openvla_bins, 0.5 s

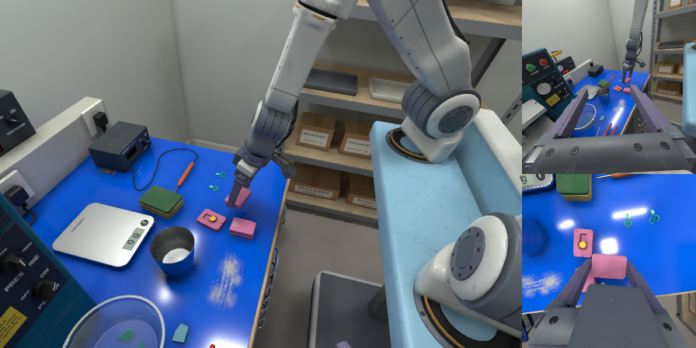R -57 51 695, -32 63 71, 45 -56 70, 65. L 31 163 213, -39 -47 79, 92 -10 39, 80. Camera 1344, 7 -72 -69

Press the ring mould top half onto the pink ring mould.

115 132 122 130 73 82 176 128 128 128 128 128 128 255
